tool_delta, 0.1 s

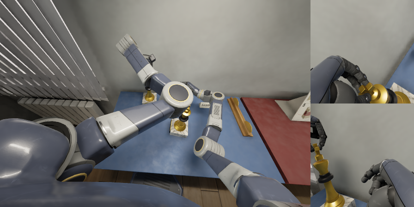R 149 515 484, -87 50 6, -15 -38 91, 39, tips 15 9 124, 15 84 125, 7 43 74, -10 40 66, -21 39 60. L -49 410 532, 0 100 0, -47 0 -88, 6, tips 15 -35 124, 23 -59 125, 5 -55 124, -10 -40 58, -21 -41 53. Base. Head 16 54. Camera 1474, 0 81 59, 100 0 0

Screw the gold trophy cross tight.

R500500500500500500499t500500500i500500500m500500500l500500499 L500498500500500558494t501476490i498514495m500509495r500499498l500500499 B500500500
